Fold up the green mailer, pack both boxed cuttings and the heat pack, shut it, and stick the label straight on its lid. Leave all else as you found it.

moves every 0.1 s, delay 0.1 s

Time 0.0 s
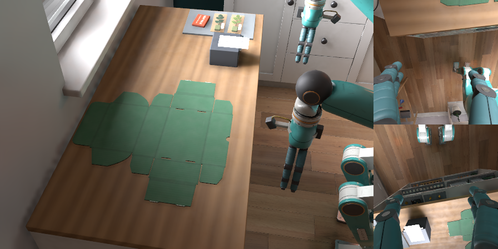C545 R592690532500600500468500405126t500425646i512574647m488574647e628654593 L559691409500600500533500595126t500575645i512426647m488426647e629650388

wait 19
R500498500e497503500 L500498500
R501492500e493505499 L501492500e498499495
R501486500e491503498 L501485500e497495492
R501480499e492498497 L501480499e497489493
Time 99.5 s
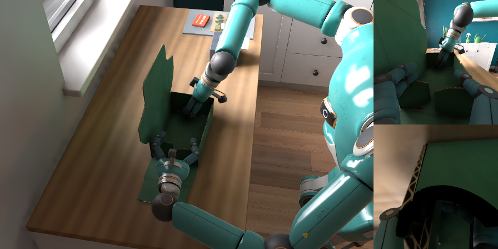C545 R495733505455588511476500403012t500486627i512517628m488515630e554655560 L487717453510502599599509490074t500546645i512455646m488456646e548715362

hold
Rt500511496i500490495m500484491
Rt500512495 Lt500501500
Ri500489495m500483490
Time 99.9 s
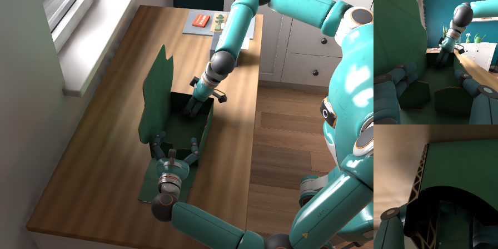C545 R495733505455588511476500403010t500488627i512516628m488514630e554655560 L487717452510502599599509490075t500547646i512455646m488456646e548715362

R498502500t500513494i500489494m500483489 Lm500496500
hold
Rt500514494i500488493m500482488
R498502500 Lt500500499
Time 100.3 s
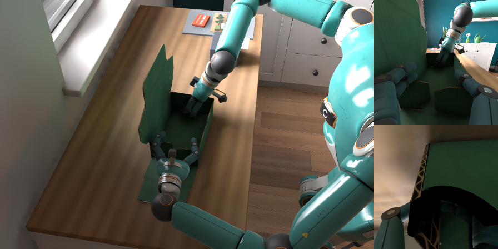C545 R496733505455589512476501403008t500488627i512514628m488513630e554655560 L487717452510502599599509490075t500547646i512455646m488455646e548715362

hold
R498502500t500514493i500488492m500481487
R498502501 Lm500496501
hold
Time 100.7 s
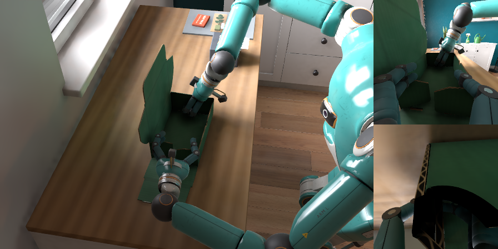C545 R496733505455589512476501403006t500490627i512513628m488512630e554655560 L487717453510502599599509490073t500545645i512455646m488455646e548715362

Lt500502500
Rt500512495 Lm500497500
hold
R498501500501500502500
R498499499504500508500t500514494i500488492m500480486 Lm500497499
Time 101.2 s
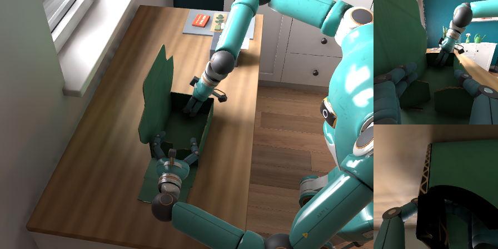C545 R496733505455588512476501403005t500490627i512512628m488512630e554655560 L487717453510502599599509490074t500545645i512455646m488455647e548715362

R498498499506500512500 Lt500502500
R498499499507500514500e496502495
R498501500506500513500t500512494i500489494m500482487 Lt500502500
R498504500503500509500t500510495i500492495m500484488
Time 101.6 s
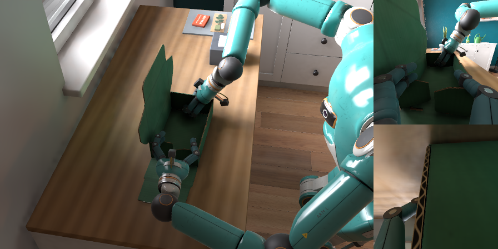C545 R495732505442580518476505403004t500490629i512512627m488511630e553656559 L487717453510502599599509490074t500546645i512455646m488455647e548715362

R499509501502500506500t500512493i500491495m500484488
Rt500515491i500490494m500482487
Rt500518485i500490495m500484490
hold
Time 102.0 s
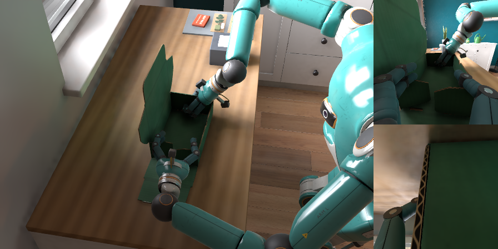C545 R495732505439577518477504403004t500490630i512511627m488510630e553656559 L487717453510502599599509490074t500546645i512455646m488455647e548715362

Lt500503500
hold
R499511501503500506500t500516487i500492496m500486491
R499513502t500513490i500494497m500488493
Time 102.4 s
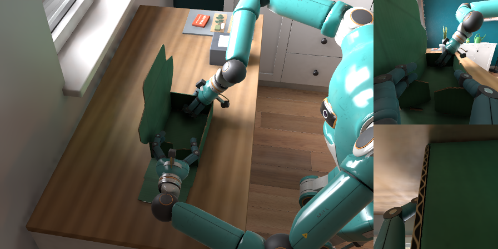C545 R495732505439577518476504403004t500490630i512511627m488510630e553657559 L487717453510502599599509490074t500546645i512455646m488455647e548715362

R499516502503500507500t500511492i500496499m500490495
R499519502504500508500t500510493i500497499m500491495
R500522503t500509494i500498500m500492496
R500523503504499508500t500508495 Lt500501501m500498500
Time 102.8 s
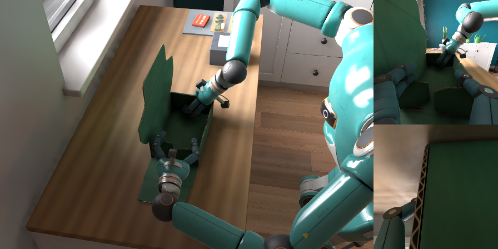C545 R495732505438577518476504403004t500489629i512511628m488510631e553657559 L487717452510502599599509490075t500547645i512455646m488455647e548715362

R500524503i500499500m500493496
R500526503504500508500t500508496
R501527504t500508496 Lt500501500
R501527504503500507500
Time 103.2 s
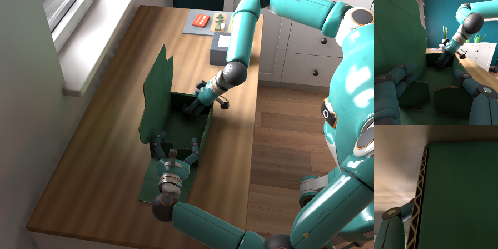C545 R495732505437575519476504403005t500489628i512511628m488510631e552658558 L487717452510502599599509490075t500546646i512455646m488454647e548715362

Lm500499500
Lt500501499
Rm500495497
Rt500508497
hold
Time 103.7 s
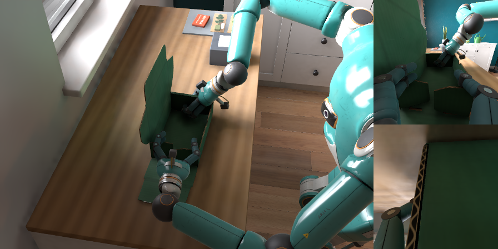C545 R494732505436575518477504403005t500488628i512511628m488509630e553658559 L487717452510502599599509490074t500545645i512455646m488455647e548715362

Rt500506498m500496498
R501522503503500505500t500502499i500500499m500498499 Lt500502500m500499500
R501516502502500503500t500499500i500501500m500501500
R499508501501500503500t500498500i500502500m500502500e498503496
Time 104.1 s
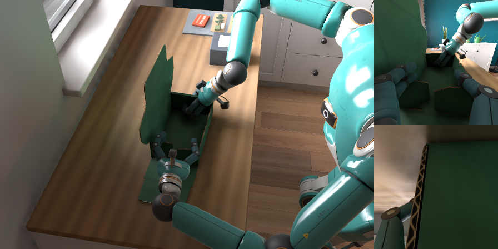C545 R495733505439577517477504403007t500487629i512511628m488510631e553657559 L487717452510502599599509490074t500546645i512455646m488456647e548715362

R498501500501500503500t500497500i500504501m500504500 Lt500502500
R497500500t500496500i500505501m500505500
R498501500501500503500t500489500i500512501m500513500 Lm500497500
R499500501499500497500t500482502i500520506m500520502
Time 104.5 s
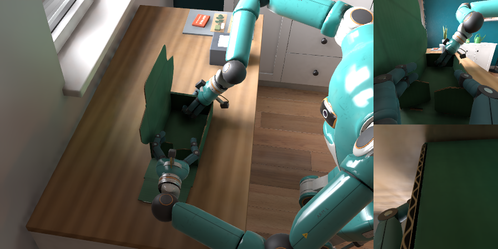C545 R495732505438576517477503403019t500481629i512517629m488516631e553656558 L487717452510502599599509490073t500546645i512455646m488456647e548715362

R499497502497501490500t500482508i500525517m500525513
R499493502494501484500t500475516i500526516m500526516 Lm500496500
R500491500492501478500t500476513i500523509m500526511
R501491496493501474500t500481507i500516503m500518504
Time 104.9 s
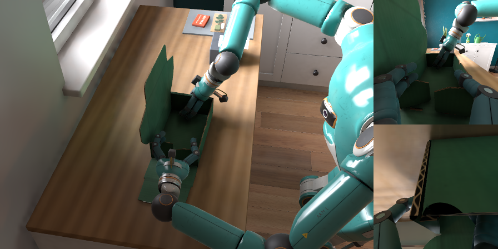C545 R495730505453587513476502403071t500457642i512545645m488545645e554654559 L487717452510502599599509490074t500546645i512455646m488456647e548715362

R502493492495501472500 Lm500496500
R503496490497500474500t500495500
R503497491498500478500m500501500 Lm500495500
R501499495499500487500
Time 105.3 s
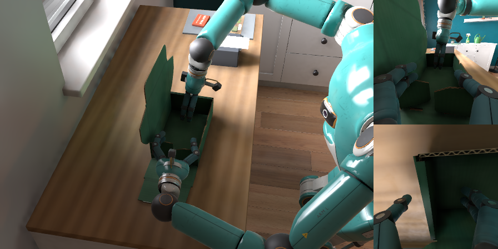C545 R498727502489599508476505403098t500442646i512557647m488558647e551652554 L487717452510502599599509490074t500546645i512455646m488456647e548715362

R500501499t500499500
hold
hold
R498502500 Lm500495499
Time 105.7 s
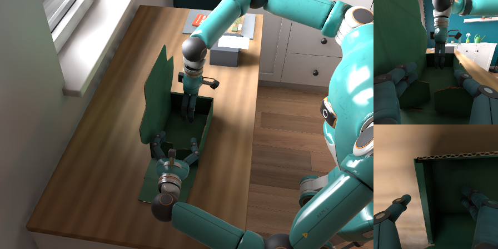C545 R498726501496600507477506403100t500441646i512557647m488558647e549653551 L487717452510502599599509490074t500546645i512455646m488456647e548715362

hold
R498505500 L499514500
R498513500e499504499 L500510501
R498518500e498506498 L500503502
R499518501e498506498 L500496502
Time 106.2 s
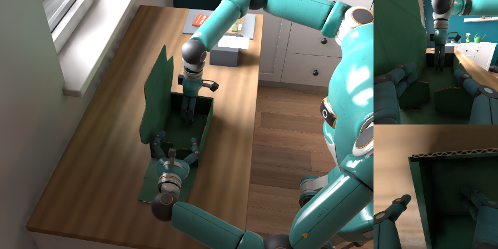C545 R498730501496600508477506403100t500441646i512557647m488558647e549654551 L487717453510503599599509490074t500546645i512455646m488455646e548715362

R499513500 L499488498498499501500m500495500
R500513502501500499500i500502500 L497480490492497499500m500499500e497477481
L493480479484494497500t500499500m500503500e497462469
Ri500502501 L490483468476492496500e497448464
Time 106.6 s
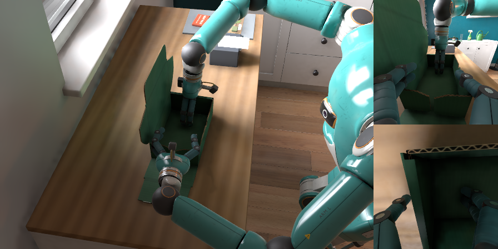C545 R498732501496600504477503403099t500441646i512557645m488558647e549655551 L486710448506515599600506493077t500547645i512455646m488452646e547705353

L489487465473491496500
Ri500503502 L490491471477493496500t500499500
L493496481486496497500
L496499491494498499500
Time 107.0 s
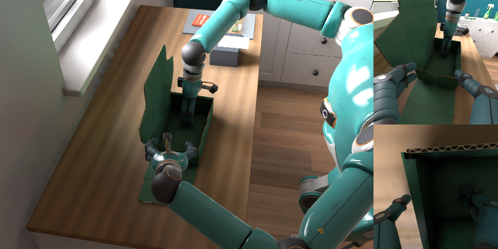C545 R498732501496600504477503403099t500441646i512557646m488558647e549655552 L482706436498544590600500502075t500546645i512455646m488454646e547689345

hold
Ri500503501
Ri500504501
hold
L498501500499501500500t500497498i500505496m500505496
Ri500505501 L497503498498505503500t500492492i500513485m500514485
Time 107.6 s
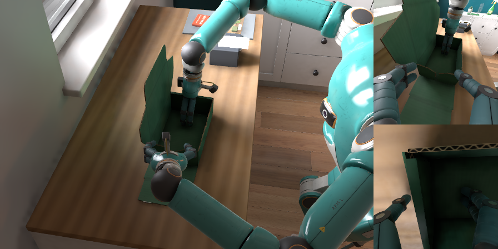C545 R498732501496600503477502403099t500441646i512557646m488558647e549655552 L482705435497547588600500503074t500546645i512455646m488455646e547686344

L496505495496511508500t500489487i500512485m500513485
L495507491493518512500t500488487i500510490m500511490
Ri500505501 L493509489490524516500t500492491i500510496m500510496
L493510488489526518500t500495496i500503499m500504499
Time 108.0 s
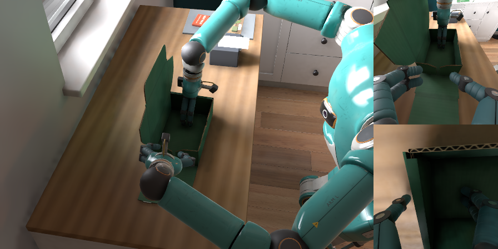C545 R498732501496600503477502403100t500441646i512557647m488558647e549655552 L481708432508554583597513482045t500532632i512470631m488471631e543686347

L493510488489526518500t500497499i500505500m500505500
Ri500506501 L493510487489527518500t500495500i500503500
L493511488488527518500t500503502i500505499m500504499e486486518
L494511488488527518500t500496498i500507498m500506498e488485515
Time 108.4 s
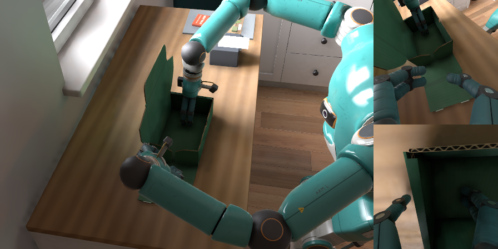C545 R498731501496600503477502403100t500441646i512557647m488558647e549655552 L479712427522571567576531442034t500527630i512476631m488476631e535683357

Ri500506500 L494510489489527518500t500499499i500501500m500501500
L494511489489527519500t500493497i500502499m500503499
L494511488489527519500t500498501i500497501m500497501
L495511488489527518500t500499501
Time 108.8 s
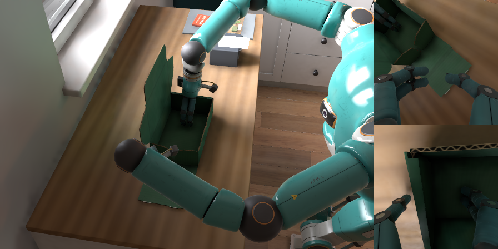C545 R498731501496600503478502403100t500441646i512557647m488558647e549655552 L477717421522588543536534413027t500524628i512480630m488480630e531678362

Ri500506499 L495511489489527518500
L496514489488527518500
Ri500507499 L496516490489525517500
L497524493493517511500
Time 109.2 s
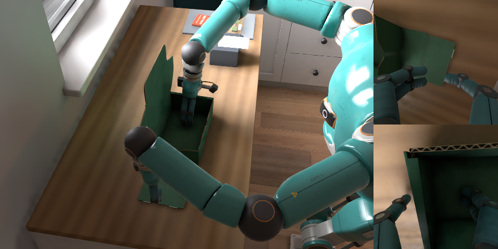C545 R498732501496600503478502403100t500441646i512558646m488558647e549655552 L475722416509598520490521403030t500524629i512477631m488477630e531676362

L498532496497507505500e504509495
L499530499e503509497
Ri500506501 L499522499
L499516500
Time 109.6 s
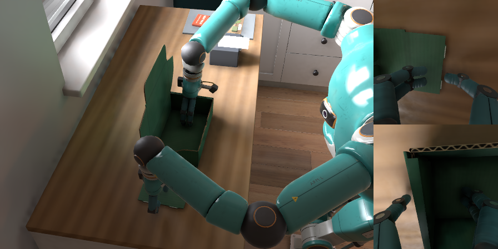C545 R498732501496600503477503403100t500441646i512558646m488558647e549655552 L475733414503599515478515404030t500524629i512477631m488477630e533679360

L498513500
L499508500
L499504500
Ri500507500
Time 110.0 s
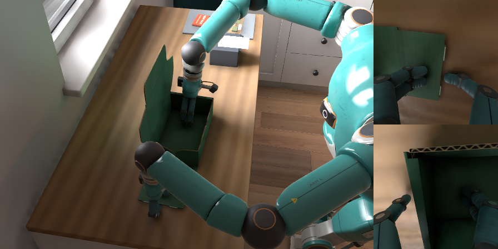C545 R498732501496600503477502403100t500441646i512558647m488558647e549655552 L475737414503599515478515404029t500523628i512477631m488477630e533681360

hold
L499503501t500502502
R499514498 L498504504501501499500
R499517498 L497504507
L498505509t500502502
Ri500509500 L500505509t500502503
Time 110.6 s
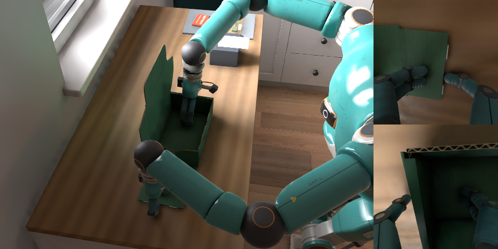C545 R498732501496600503478502403099t500441646i512556646m488558647e549656552 L475737415503599515477516404030t500524629i512477631m488477630e532682361

Ri500510500 L500505507
hold
Ri500511500 Lt500499502
Lt500498502
Ri500512500 Lt500497502
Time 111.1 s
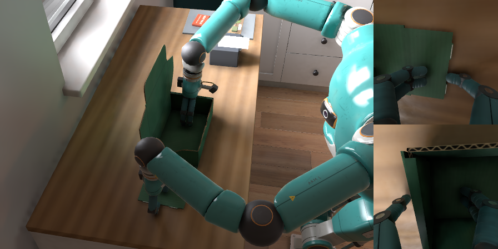C545 R498732501496600502478501403099t500441646i512556646m488558647e549656552 L475737417503599514478515404033t500526630i512477631m488477630e532682362

hold
Ri500513500 Lt500498500i500503500m500503500
L500504504501501499500t500499499i500505500m500505500
Ri500513500 L500501504i500505500
R499517499506501499500i500514499 L500498504t500497499i500501500m500501500
L499495504t500494498i500501499m500501499
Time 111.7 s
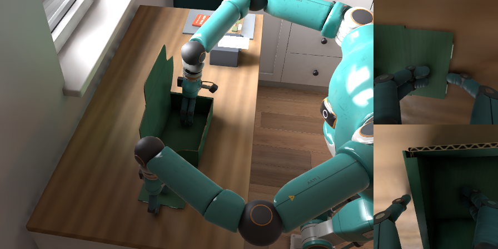C545 R497732501496600502478501402099t500441646i512556647m488558647e549656552 L475736417504599514477515404030t500528630i512482631m488481630e532682362

L499492504502500499500i500500499m500500499
Ri500515499 L500489505503500499500
Ri500516498 L500486507504500499500t500493497
L501484509504500499500i500501499m500501499
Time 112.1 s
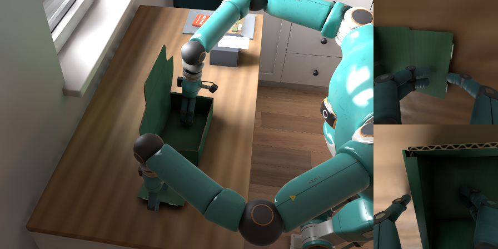C545 R497732501496600502478501402099t500441646i512556647m488558647e549656552 L475731417504598517477518404030t500528630i512482630m488481630e532680362

Ri500517498 L502482512505500498500t500492497
L503482516505501498500t500494498i500499500m500500501
R500517499i500518498 L504484520504501499500i500499501m500499501
Ri500518497 L505488524
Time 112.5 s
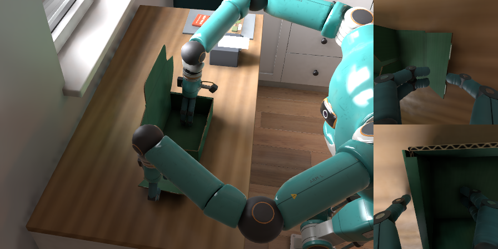C545 R497732501496600502478501402099t500441646i512556647m488558647e549656552 L476723422505597523477523405028t500526628i512482629m488482630e531677363

L505497525500500499500t500494500i500501500m500501500
Ri500518497 L504506524499500499500i500502500m500502500
Ri500518497 L503514518496500500500t500497502i500503499m500503499
Ri500518497 L501519510493500501500t500500503i500503499m500503499
